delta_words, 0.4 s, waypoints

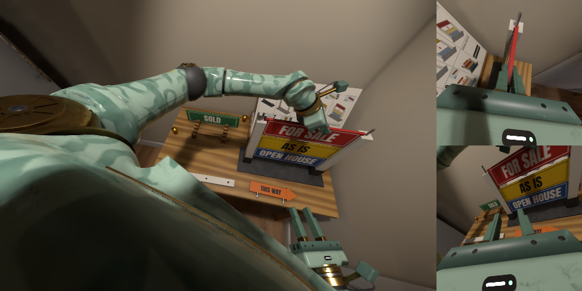R 234 453 58, -6 18 98, 97 23 1, 36. L 367 391 308, 75 65 -16, -20 0 -98, 8. Base. Head 38 58. Camera 718, 0 85 53, 100 0 0

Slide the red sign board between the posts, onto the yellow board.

R right 0 L down 12 tipaway 0 close 8 B500500500
